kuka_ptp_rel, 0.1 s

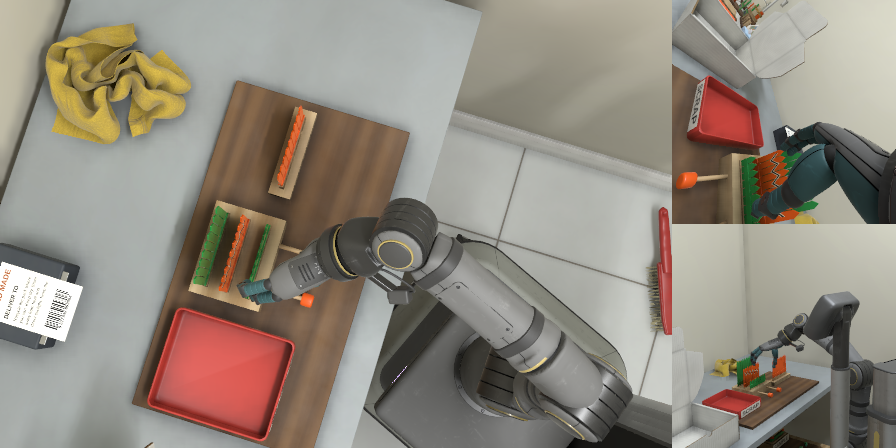R joints -21 -13 -18 87 38 72 -71, 415 114 145, 31 14 -94, 35 90 25, 67, tips 12 -2 105, 18 76 105, 4 78 105. Torso joints 180. Camera 334 93 1268, 6 -7 -100, -76 -65 0

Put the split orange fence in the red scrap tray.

PTP_REL {A1 0.56, A2 0.03, A3 0.98, A4 -0.30, A5 -1.17, A6 -1.82, A7 3.72}
GRIP(52.8)
SET_thumb({thumb_x 0.1, thumb_y 5.8, thumb_z 0.3})
SET_index({index_x 0.0, index_y -0.9, index_z 0.0})
SET_middle({middle_x 0.0, middle_y -6.0, middle_z -0.1})
